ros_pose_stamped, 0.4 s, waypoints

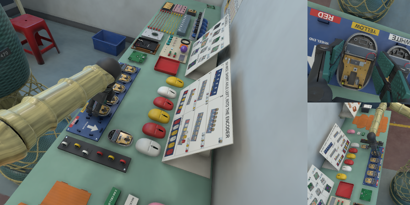R 554 5 51, -31 1 -95, 3 100 0, 63. Camera 837 -395 632, -7 66 -75, 96 25 13
pose: {position: {x: 0.5538, y: 0.0046, z: 0.0509}, orientation: {x: -0.017, y: -0.987, z: -0.004, w: 0.158}}
gripper: {position: 0.0629}

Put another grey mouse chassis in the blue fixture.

pose: {position: {x: 0.5536, y: 0.0053, z: 0.0381}, orientation: {x: -0.017, y: -0.987, z: -0.004, w: 0.158}}
gripper: {position: 0.0571}
